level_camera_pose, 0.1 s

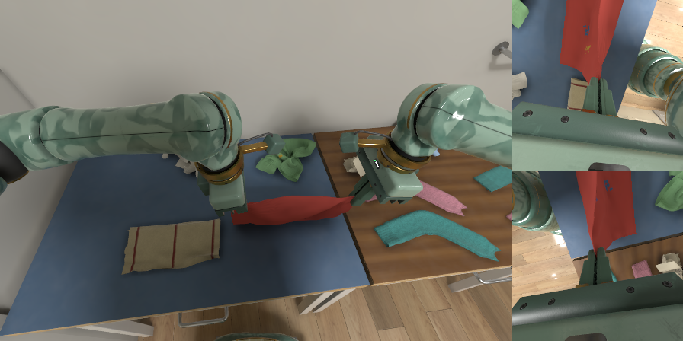R 200 400 243, -18 98 0, -9 -1 100, 2. L -29 396 225, 17 99 3, 11 1 -99, 2. Base. Head 0 52. Camera 1383, 0 79 62, 100 0 0
R550600311482598500491499600002 L493599306517599503511501401002 B500500500 E500500

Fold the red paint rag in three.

R551604306483598497491501600004 L493603302517599500511499401004
